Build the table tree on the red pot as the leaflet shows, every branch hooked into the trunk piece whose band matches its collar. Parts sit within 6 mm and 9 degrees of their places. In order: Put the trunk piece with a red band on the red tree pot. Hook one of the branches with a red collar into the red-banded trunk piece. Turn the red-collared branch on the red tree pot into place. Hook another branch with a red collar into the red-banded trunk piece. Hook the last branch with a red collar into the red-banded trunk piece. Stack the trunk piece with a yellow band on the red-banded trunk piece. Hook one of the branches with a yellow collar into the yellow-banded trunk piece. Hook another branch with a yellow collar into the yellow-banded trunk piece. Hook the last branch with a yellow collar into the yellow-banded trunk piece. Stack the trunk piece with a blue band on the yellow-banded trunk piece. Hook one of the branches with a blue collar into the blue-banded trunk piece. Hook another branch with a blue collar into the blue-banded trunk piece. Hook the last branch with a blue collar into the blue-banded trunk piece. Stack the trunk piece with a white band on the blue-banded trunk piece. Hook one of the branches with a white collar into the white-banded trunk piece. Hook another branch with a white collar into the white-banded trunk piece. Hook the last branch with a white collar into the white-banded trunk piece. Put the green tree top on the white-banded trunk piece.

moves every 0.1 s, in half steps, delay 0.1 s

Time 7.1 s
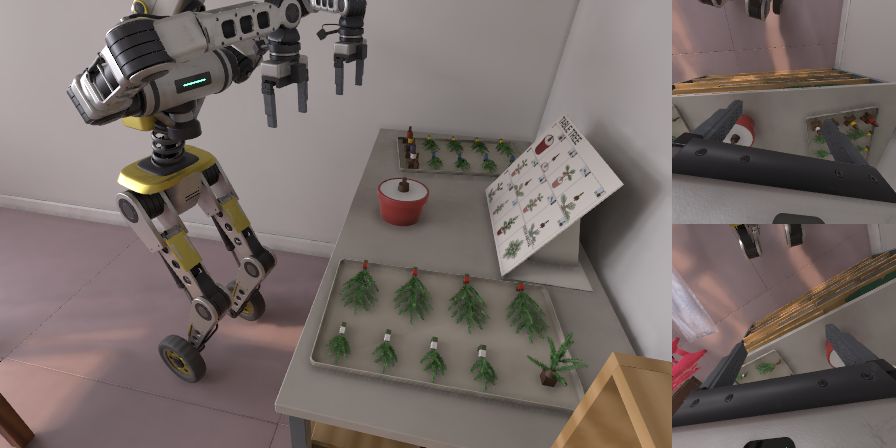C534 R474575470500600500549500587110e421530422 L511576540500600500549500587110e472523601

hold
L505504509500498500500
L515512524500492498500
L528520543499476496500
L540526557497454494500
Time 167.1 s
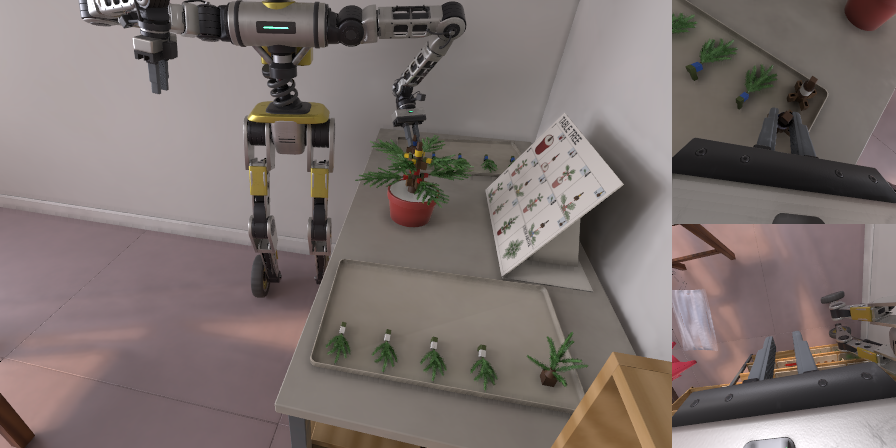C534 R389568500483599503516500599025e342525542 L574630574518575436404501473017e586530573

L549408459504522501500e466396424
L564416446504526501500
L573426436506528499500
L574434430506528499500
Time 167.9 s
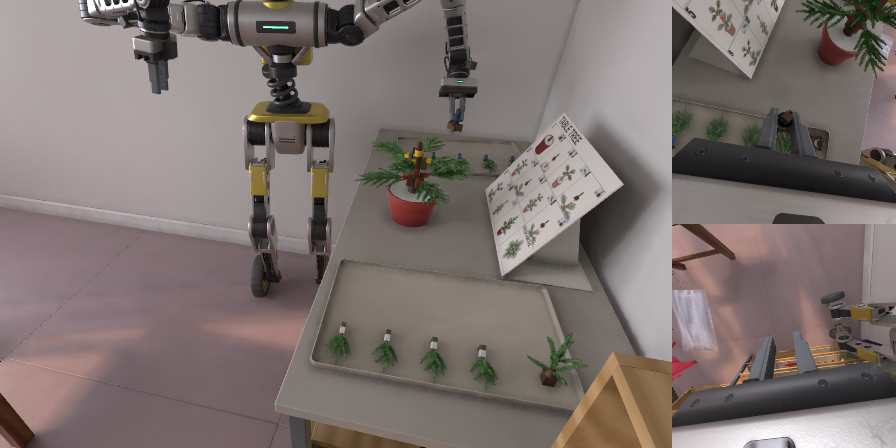C534 R390568500483599503516500599025e342525542 L601600545492580440401500514017e568501548

L515456395500534500500
L487458397498536500500
L453460403498536502500e456478467
L426462411496536502500e446470469
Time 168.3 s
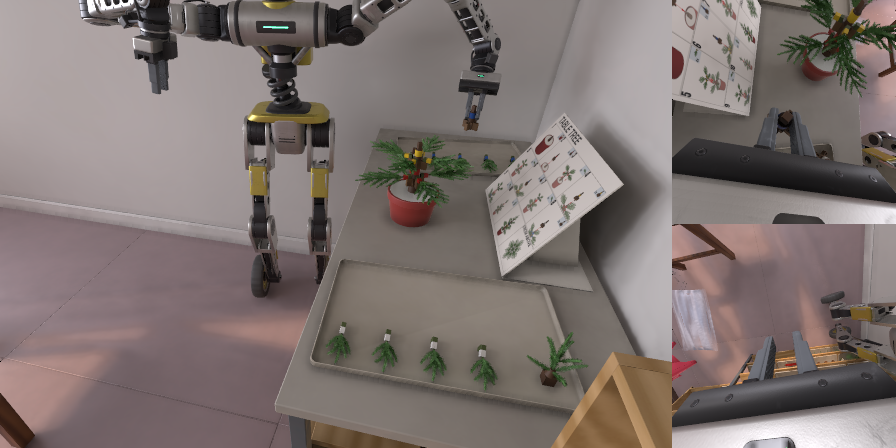C534 R390568500483599503516500599025e342525542 L598591523475580445409499540017e560498540

L409462419496534502500e440466471
L400466426497532504500
L398468426495532505500
L402468426493532505500
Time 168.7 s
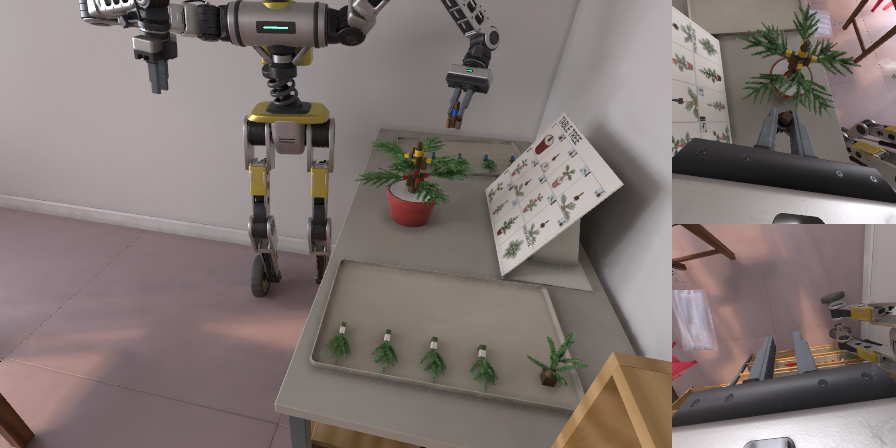C534 R389568500483599503516500599025e342525542 L577583506460577451421499562017e546491534

L414468422495528505500e448482484
L429472420494522503500
L455484429496514502500
L477500444498506502500
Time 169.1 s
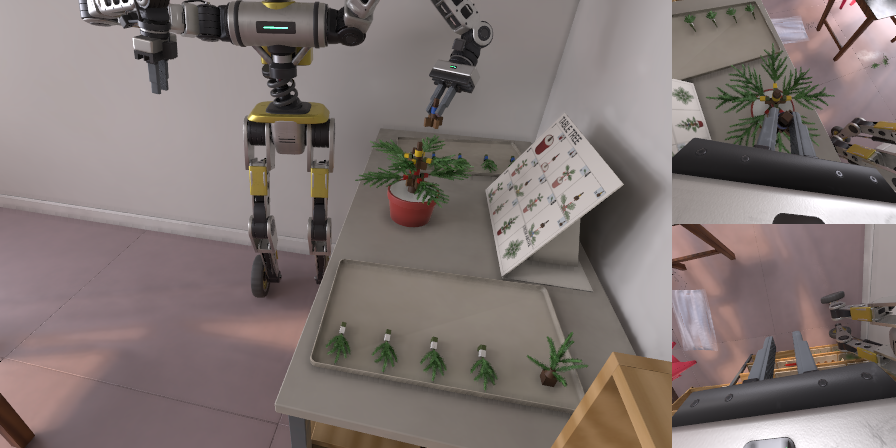C534 R389568500483599503516500599025e342525542 L561578490451575456433500574017e536490530

L494516467
L500526488
L502520500
hold
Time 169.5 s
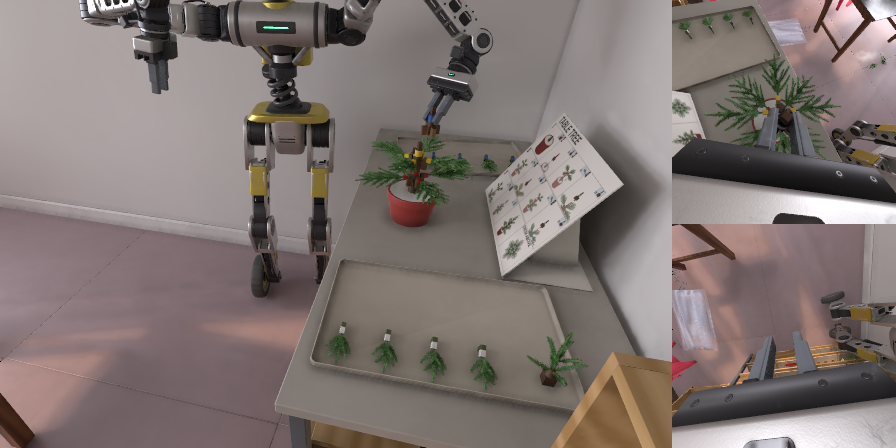C534 R390568500483599503516500599025e342525542 L560582485450574456433500575017e537493527

hold
hold
L498500498
L496500497
L493502493
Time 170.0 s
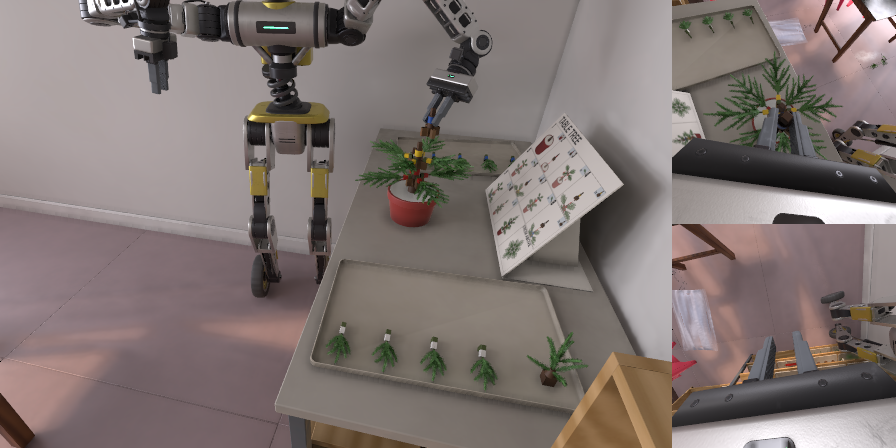C534 R389568500483599503516500599025e342525542 L560582485450574456433500574017e536493527

L491502493
L491500493
L493500493
L493500493
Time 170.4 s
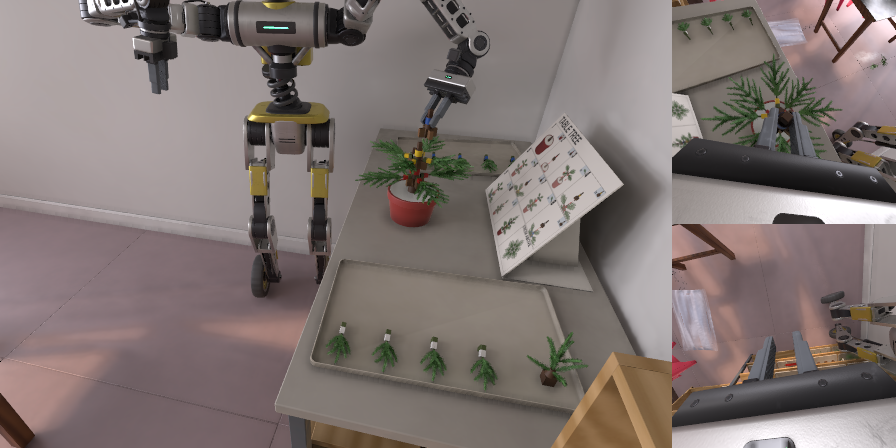C534 R389568500484599503516500599025e342525542 L558582484450574456433500575017e535493526

L493500491e498496502
L493500493
L493500493
L491502493498500498500
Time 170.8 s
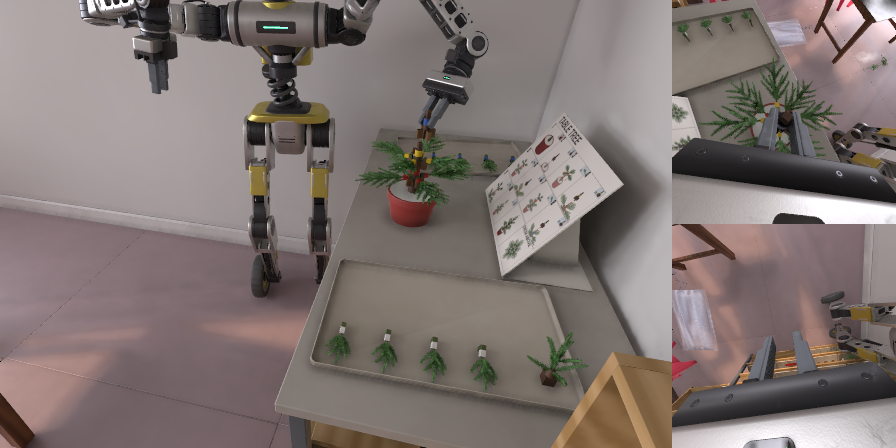C534 R389568500483599503516500599025e342525542 L557582482450574456433500574017e534493526

L491502491
L493500493
L493500493
L493502493
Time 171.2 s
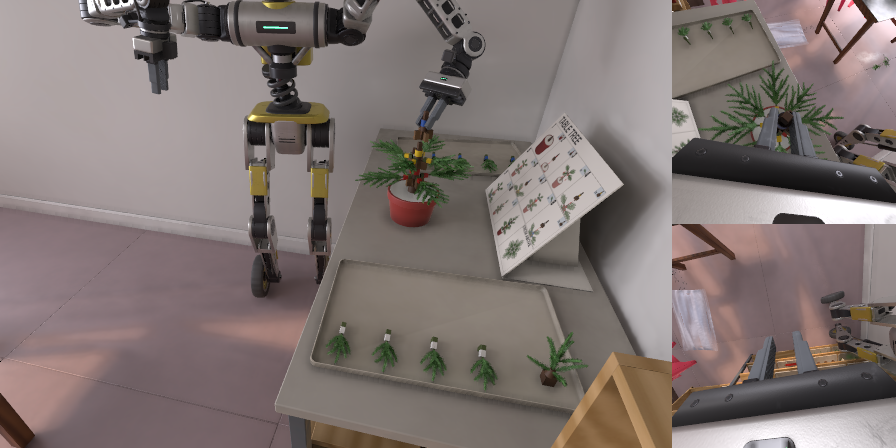C534 R389568500483599503516500599025e342525542 L555582480451574455433501574017e533492526

L491502493
L493504495500502500500
L498508498
L500512500
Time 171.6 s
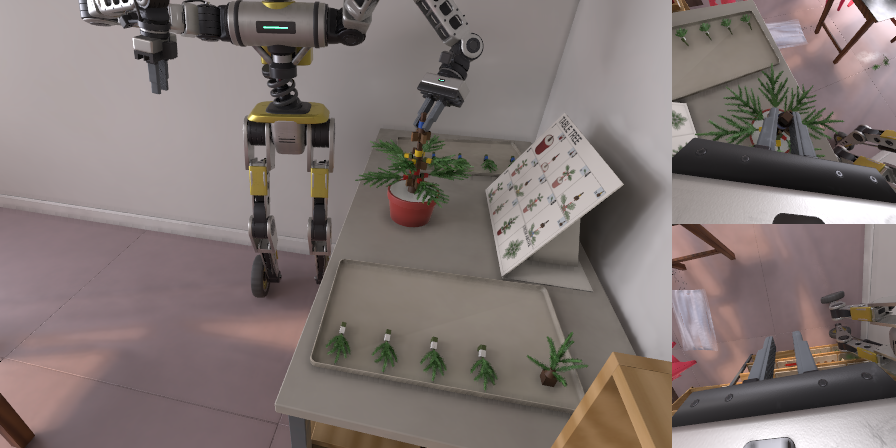C534 R389568500484599503516500599025e342525542 L553583479450574455434501575017e532493525

L500512500
L500510500
L500510500
L500512500
